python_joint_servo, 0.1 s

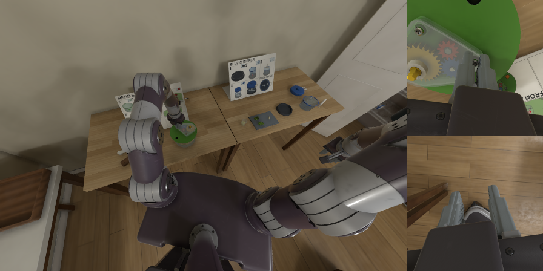R joints 46 9 17 115 0 18 0, 337 -477 316, 23 -25 -94, -72 -70 1, 34. L joints 12 38 33 81 0 28 160, 470 274 133, 0 0 -100, 14 99 0, 8. Torso joints 891. Base. Camera 9 13 871, 50 10 -86, 20 -98 0
right.servo_j([0.807, 0.164, 0.299, 2.013, -0.006, 0.319, -0.005])
right.gripper.move(0.034)
left.servo_j([0.208, 0.662, 0.576, 1.410, 0.004, 0.495, 2.790])
left.gripper.move(0.008)
torso.move(0.891)
base.move(0.000, 0.000, 0.000)

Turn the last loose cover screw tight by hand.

right.servo_j([0.807, 0.164, 0.299, 2.012, -0.005, 0.319, -0.007])
left.servo_j([0.206, 0.662, 0.576, 1.409, -0.001, 0.497, 2.369])
left.gripper.move(0.000)
